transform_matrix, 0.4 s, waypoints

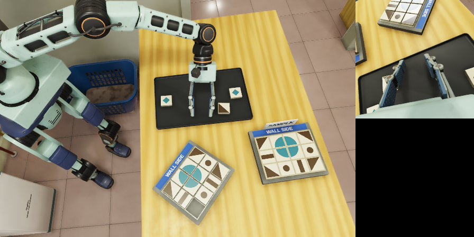R 624 247 45, 24 -60 -77, -93 -37 0, 55. Base. Camera 794 -154 880, -26 36 -90, 90 43 -9
matrix: 0.285 -0.929 0.235 0.624 -0.713 -0.370 -0.595 0.247 0.640 0.002 -0.768 0.045; gripper: 0.055
base: 0.000 0.000 0.000

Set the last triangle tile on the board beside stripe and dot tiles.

matrix: 0.286 -0.929 0.236 0.624 -0.713 -0.370 -0.595 0.247 0.640 0.002 -0.768 0.057
